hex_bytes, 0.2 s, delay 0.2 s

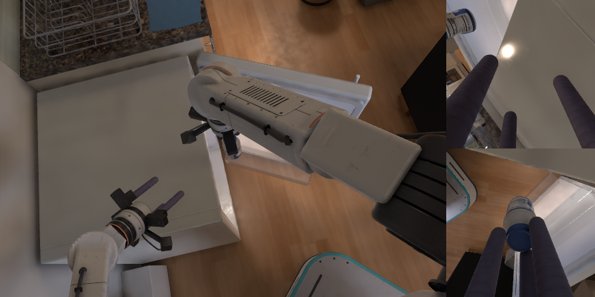R -69 764 293, 0 100 0, -96 0 29, 32. L -236 805 165, 34 71 62, -34 71 -62, 72. Camera 1744, -11 94 33, 99 11 0

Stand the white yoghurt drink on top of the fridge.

9A492F8198008049C6FFF8007FF801800800800609
